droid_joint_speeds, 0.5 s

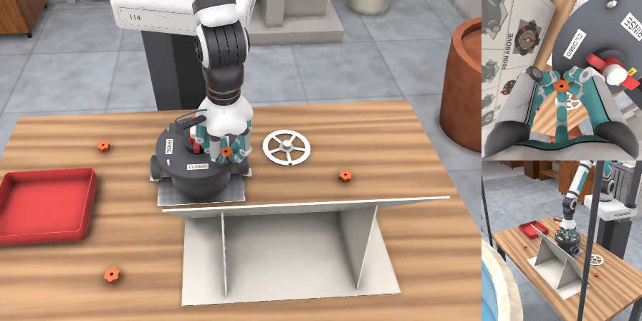R joints -30 26 118 0 36 -140, 458 229 139, 0 0 -100, -98 18 0, 21, tips 0 -18 146, 18 -6 146, 11 14 146, -11 15 145, -19 -6 146. Torso joints 726. Camera 969 345 724, -64 -11 -76, -17 99 1

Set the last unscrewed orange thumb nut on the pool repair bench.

[-0.30, 0.07, -0.19, 0.00, 0.12, 0.30, 0.96, 0.000, 0.000, 0.000, 0.000, -0.003, 0.000, 0.000, 0.002, 0.002, 0.000, 0.000, 0.000, 0.000, -0.003, 0.002, 0.000]
